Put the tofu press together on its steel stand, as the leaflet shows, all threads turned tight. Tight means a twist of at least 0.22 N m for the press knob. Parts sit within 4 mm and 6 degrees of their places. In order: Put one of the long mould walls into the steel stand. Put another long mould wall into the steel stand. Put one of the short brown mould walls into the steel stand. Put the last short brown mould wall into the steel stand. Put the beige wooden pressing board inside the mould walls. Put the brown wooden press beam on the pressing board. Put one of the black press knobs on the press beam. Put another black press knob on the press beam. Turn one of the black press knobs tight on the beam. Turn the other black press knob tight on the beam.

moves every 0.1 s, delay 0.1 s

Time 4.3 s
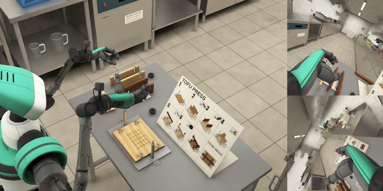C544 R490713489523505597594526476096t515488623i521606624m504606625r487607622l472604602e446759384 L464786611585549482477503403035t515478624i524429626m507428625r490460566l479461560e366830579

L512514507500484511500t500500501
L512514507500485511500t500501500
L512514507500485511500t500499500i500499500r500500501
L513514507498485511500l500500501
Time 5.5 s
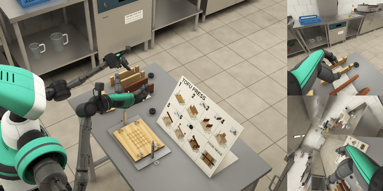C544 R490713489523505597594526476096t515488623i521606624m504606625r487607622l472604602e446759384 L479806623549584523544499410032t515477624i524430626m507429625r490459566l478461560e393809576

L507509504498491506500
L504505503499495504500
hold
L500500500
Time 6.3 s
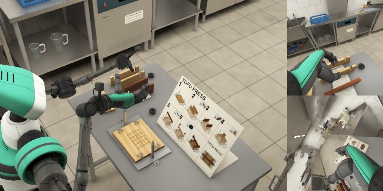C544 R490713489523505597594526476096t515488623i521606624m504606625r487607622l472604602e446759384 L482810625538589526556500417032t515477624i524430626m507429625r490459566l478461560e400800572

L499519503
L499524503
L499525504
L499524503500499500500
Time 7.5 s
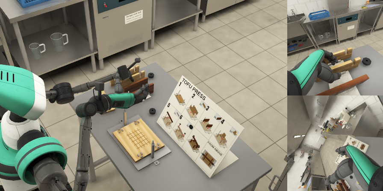C544 R490713489523505597594526476096t515488623i521606624m504606625r487607622l472604602e446759384 L481831627538589527557500418032t515477624i524430626m507429625r490459566l478461560e398809571

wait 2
Lt500496500i500504500m500504500
L500500500t500490500i500510500m500510500
Lt500488500i500513500m500512500
L500500500t500496499i500503499m500502499r500500499l500500499
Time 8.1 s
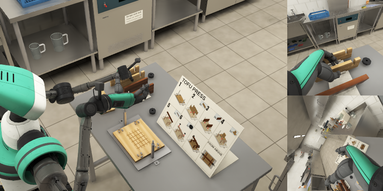C544 R490713489523505597594526476096t515488623i521606624m504606625r487607622l472604602e446759384 L481831627538589527557500418020t515471625i524436626m507436626r490459566l478461560e398809571

Lt501484495i498508497m499507497r500500498l500500498
Lt500497500i500503500m500504500r500501500l501500500
Lt501493498i499505499m500505499r500500499l501500500
L499499500t503479491i498512496m499510495r500500497l500499498
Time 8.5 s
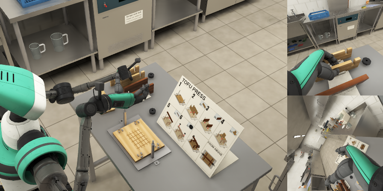C544 R490713489523505597594526476096t515488623i521606624m504606625r487607622l472604602e446759384 L481831627538589527557500418009t515465624i524441625m506441625r490460566l479461559e398809571

L500493500t505466482i497517492m499515491l500500497
L500484500t504468483m499514492r500500497l501500497
L500472498500501500500t504467483i497518492m499516492r500500497l501499498
L500465496500502500500l501499498
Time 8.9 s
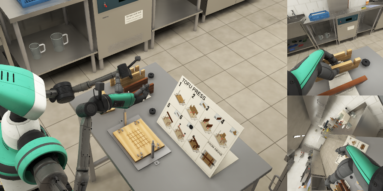C544 R490713489523505597594526476096t515488623i521606624m504606625r487607622l472604602e446759384 L481827627538589527557500418006t516463623i524442625m507442624r490460562l479461556e398808571

L502462490500505500500t504469484r500500497l500500498
L504463483500508500500t504471485i497516493m499515492l500500498e502490504
L506466475500512500500t503473487i497515494m499514493r500499497l500500498
L507470469500516500500t503474488m499513494l500499498
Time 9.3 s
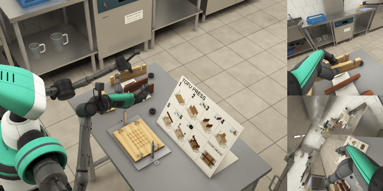C544 R490713489523505597594526476096t515488623i521606624m504606625r487607622l472604602e446759384 L482813623539589524551500414006t515463623i524442625m507442624r490460559l479460554e399804572

L508474464499518501500t503475489i497514495
L508475463500518500500t503476490m499512494r499499499l500499499
L509477462500519500500t503477490i497513495r499499499l500499499
L509480462500519500500t503478491i497512495m498511495
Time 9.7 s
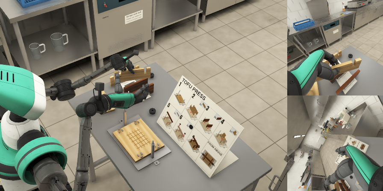C544 R490713489523505597594526476096t515488623i521606624m504606625r487607622l472604602e446759384 L486800606544589512525501403006t515463623i524442625m507441625r490458557l478459552e399804572

L510484461499519500500t502480492i497511496m498510495r500499499
L510490459499519500500e501499500
L510496457500519500500r500499499e497496508
L510500457500519500500i499512495e495493512
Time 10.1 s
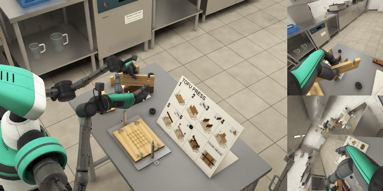C544 R490713489523505597594526476096t515488623i521606624m504606625r487607622l472604602e446759384 L491795588545589499497500400007t515463623i523442625m506442625r490458556l478458551e400804570

L511503456499519500500t503478491i499513495m500510495e495491512
L511505456499519500500m500511495e495489512
L511509458499519500500t503477490e495489512
L510514460499519500500e494489512
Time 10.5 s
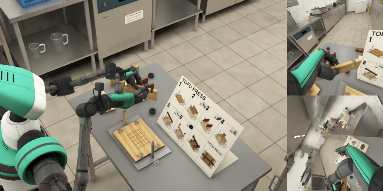C544 R490713489523505597594526476096t515488623i521606624m504606625r487607622l472604602e446759384 L495796571543589488473500404006t515464623i524443625m507442625r490457556l478458551e399801574

L510520462499519500500t503478491i497512495e495495508
L509524465499519500500e497505502
L509527465499519500500e498512496
L510528465499519499500e499514494
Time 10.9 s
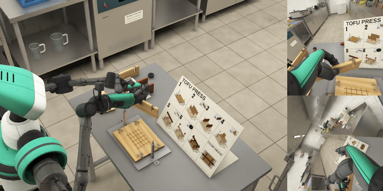C544 R490714489523505597594526476096t515488623i521606624m504606625r487607622l472604602e446759384 L499806552537589475444500417006t515464623i524443625m507442625r490457556l478458551e397799577

L510527465500519499500
L509527468500518500500
L507522473499515500500
L505518479499512500500
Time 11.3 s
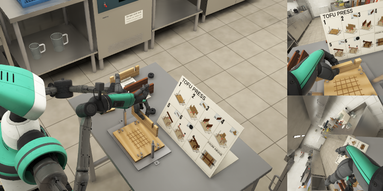C544 R490713489523505597594526476096t515488623i521606624m504606625r487607622l472604602e446759384 L503817537529589466424500435006t515464623i524443625m507442625r490457556l478458551e398804574

L504511486500508499500
L502506493500504499500
L500502497
hold
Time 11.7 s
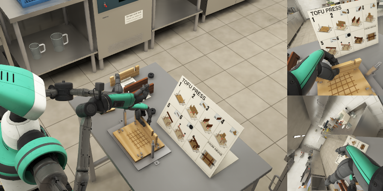C544 R490713489523505597594526476096t515488623i521606624m504606625r487607622l472604602e446759384 L504822532526589463418500443006t515464623i524443625m507442625r490457556l478458551e398807572

hold
L500499500
L500500500
L502503501501497499500
L503506502501494499500t503479492i498511496m499510495
L502505502501496499500
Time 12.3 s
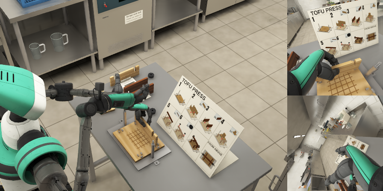C544 R490713489523505597594526476096t515488623i521606624m504606625r487607622l472604602e446759384 L505823532527589464419501442006t515464623i524443625m507442625r490457556l478458551e398807571

L500504501
L499504500
L499505500t503480492
L500505500t503481492
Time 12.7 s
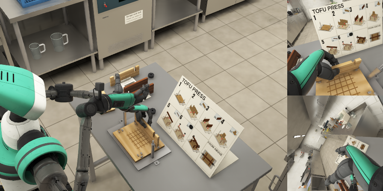C544 R490713489523505597594526476096t515488623i521606624m504606625r487607622l472604602e446759384 L505825532529589465421502439007t515464624i524442625m507442625r490457556l478458551e398808571

L500505500
L500505500
L499505500
L499503500t503479491i497512495
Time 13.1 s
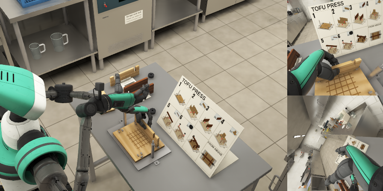C544 R490713489523505597594526476096t515488623i521606624m504606625r487607622l472604602e446759384 L505827532529589465421502439007t516464623i524443625m507442625r490457556l478458551e397809570

hold
Lt503478491m498511495
Lt504477490m498512494
Lt503482493i498510496m499509496
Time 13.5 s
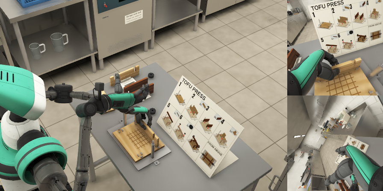C544 R490713489523505597594526476096t515488623i521606624m504606625r487607622l472604602e446759384 L505828532529589465421502439007t515464623i523443625m506442625r490457556l478458551e397810571

L500500500t501494498i499503499m501503499
L500499500t500501500i500499500m501500500
Lt500501500i500499500m501499500
L500498500t500501500i500498500m500498500
L500493501500499500500t500502500i500498500m500497500
L499488503500498500500t500506500i500494500m500494500r500501501l500501501
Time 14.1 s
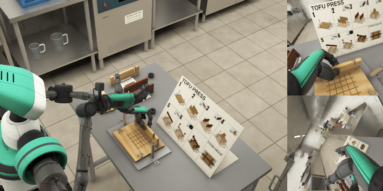C544 R490713489523505597594526476096t515488623i521606624m504606625r487607622l472604602e446759384 L505828532529589465421502439011t515466624i523441625m507440625r490457556l478458551e397810571

L496483509500496500500t500507500i500494500r500501502l500500503
L494480518500493500500m500496500r500502506l500502505e497492510
L491481529500488500500r500501504l500501503e494492513
L488483537500485500500t500501501i500499500l501502505e492494514
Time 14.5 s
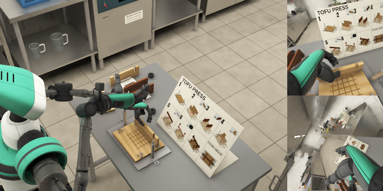C544 R490713489523505597594526476096t515488623i521606624m504606625r487607622l472604602e446759384 L504821536531589467425502434023t515472624i523434625m507434625r490459558l478459554e397807572

L486485541500483500500r500500502e490495514
L485486544500481500500l501501503e491495514
L485487545500481500500r500500502
L485489545500481501500r500500502l500500501
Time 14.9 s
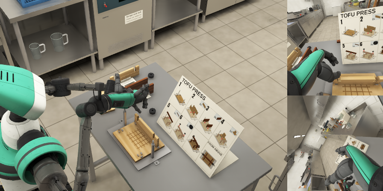C544 R490713489523505597594526476096t515488623i521606624m504606625r487607622l472604602e446759384 L499814554539589475443502418025t515474625i523434625m507433625r490459562l479461558e393805579

L486491545500481501500r500500502
L486494546500481500500r500500502
L485496547500481500500r500500502e491495510
L485498546500481500500e492494510
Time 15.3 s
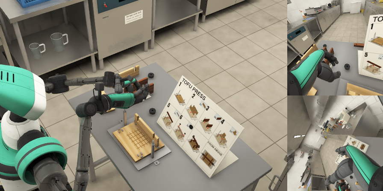C544 R490713489523505597594526476096t515488623i521606624m504606625r487607622l472604602e446759384 L493811574544589487469501405025t515474625i523434625m507433625r490459565l478461559e390804583

L485499546500481500500
L486501545500481501500
L486502544500481501500
L486504545501481500500
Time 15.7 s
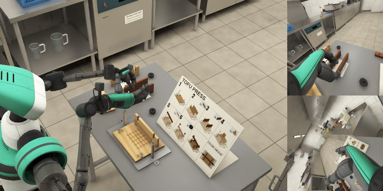C544 R490713489523505597594526476096t515488623i521606624m504606625r487607622l472604602e446759384 L487810592546589498493501400025t515474625i523434625m507433625r490459566l478461559e387802587

L486507545501482500500
L486509545500482500500e497495504
L487511544500481500500
L487511544500481500500
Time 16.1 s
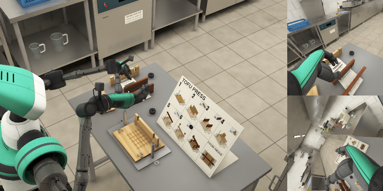C544 R490713489523505597594526476096t515488623i521606624m504606625r487607622l472604602e446759384 L480813614544589512524501403025t515474625i523434625m507433625r490459566l478461559e385801588

L488512542500482500500
L489511539501483500500
L490509531501486500500
L492506524500489500500
